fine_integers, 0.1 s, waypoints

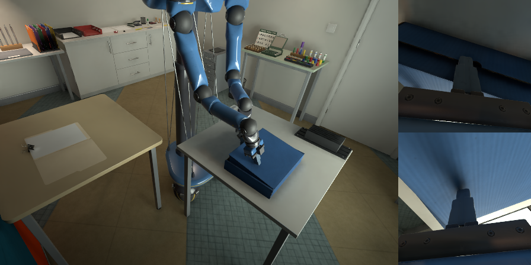R 647 -213 103, 27 24 -93, -3 97 24, 0. L 502 -125 81, 29 -20 -94, -2 98 -22, 0. Base. Camera 965 -985 856, -55 58 -60, 70 71 5
64743,-21333,10285,108,28446,3526,0,50165,-12484,8100,-798,28378,-3061,0,0,0,0

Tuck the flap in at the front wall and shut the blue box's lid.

64702,-21355,8652,110,28469,3551,10,47078,-12655,11391,-902,28285,-3133,7,17,18,9
